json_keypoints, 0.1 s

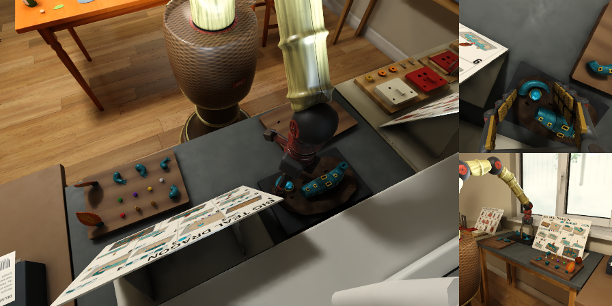R 657 -156 64, -3 3 -100, -35 94 4, 88. Camera 806 -441 694, -43 27 -86, 56 83 -2
{"arm": {"points": [660.5, -159.3, 183.8, 676.5, -206.3, 61.9, 638.4, -105.3, 65.8]}}

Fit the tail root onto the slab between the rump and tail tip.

{"arm": {"points": [648.3, -136.6, 224.9, 656.4, -167.3, 104.3, 636.3, -102.3, 105.6]}}
